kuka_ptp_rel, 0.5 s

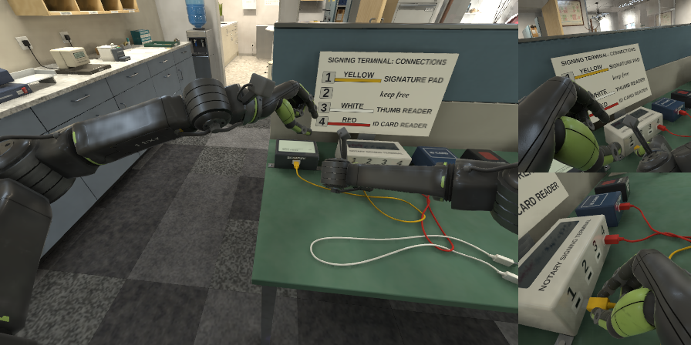R joints 97 28 -116 87 -140 91 -2, 651 -256 36, 76 -7 -64, -6 -100 4, 2, tips 15 35 124, 16 60 125, 7 45 64, -10 43 57, -21 41 52. L joints 94 34 -76 106 -121 35 -109, 525 -63 261, 17 -71 -68, -80 31 -52, 16, tips 15 -26 124, 15 -69 126, 6 -44 74, -10 -40 66, -22 -39 59. Torso joints 273. Base. Head 5 39. Camera 108 8 453, 77 7 -63, 9 -100 0

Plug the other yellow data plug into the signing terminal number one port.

R: PTP_REL {A1 -1.59, A2 2.25, A3 -0.42, A4 3.55, A5 -6.51, A6 -1.56, A7 8.67}
R: GRIP(0.0)
L: GRIP(15.3)
